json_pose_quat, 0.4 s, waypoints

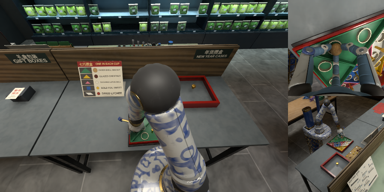R 365 183 43, 25 6 -97, 69 -72 13, 27, tips 0 -21 146, 19 11 146, -19 11 146. Base. Camera 18 147 750, 65 -3 -76, -5 -100 0
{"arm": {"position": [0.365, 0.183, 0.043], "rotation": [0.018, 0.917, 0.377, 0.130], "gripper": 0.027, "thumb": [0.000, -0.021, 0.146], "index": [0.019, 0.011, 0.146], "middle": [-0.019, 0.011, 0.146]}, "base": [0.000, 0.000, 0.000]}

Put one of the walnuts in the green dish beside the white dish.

{"arm": {"position": [0.366, 0.183, 0.042], "rotation": [0.019, 0.918, 0.373, 0.132], "gripper": 0.030, "thumb": [0.000, -0.023, 0.146], "index": [0.020, 0.012, 0.146], "middle": [-0.021, 0.011, 0.146]}}
